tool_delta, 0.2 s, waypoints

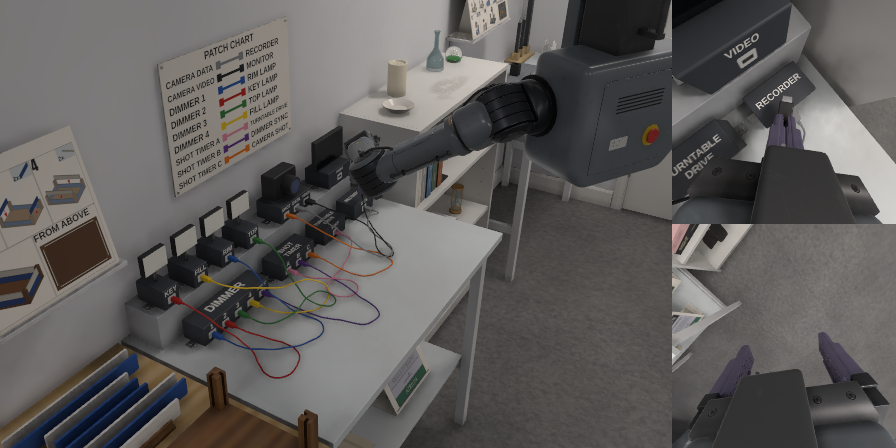R 807 950 2074, 0 100 0, 88 0 47, 94. L 78 1021 1925, -9 83 55, 99 0 16, 4. Base. Camera 1126, 0 51 86, 100 0 0

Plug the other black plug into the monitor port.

R500500500 L514494512507500490496 B500500500
